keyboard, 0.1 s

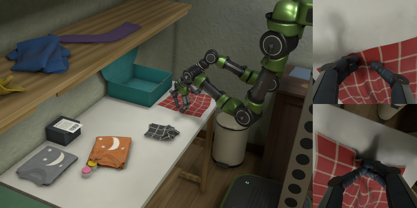R 257 1024 1959, 0 100 0, 100 0 -5, 0, tips 0 -4 140, 12 6 142, -12 6 143. L 160 1023 1776, 0 100 0, -61 0 79, 27, tips 0 22 145, 12 -23 146, -12 -22 146. Base. Camera 1040, 1 49 87, 100 -3 0

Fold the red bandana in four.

R> thumb 0 -2 2 index 0 2 1 middle 0 2 1 L> x27 thumb 0 -2 0 index 0 1 0 middle 0 1 0
